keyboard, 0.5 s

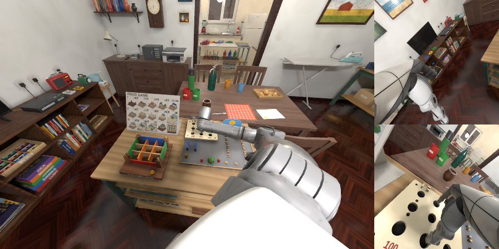R 110 651 697, 0 100 0, 17 0 99, 62, tips 10 -3 133, 16 104 136, 6 47 80, -10 44 72. L -512 226 -141, 0 100 0, 84 -1 -55, 104, tips 9 10 133, 25 -112 135, 6 -113 135, -11 -113 131. Base. Head -42 42. Camera 719, 0 67 74, 100 0 0

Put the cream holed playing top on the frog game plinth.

R> d1 f23 s1
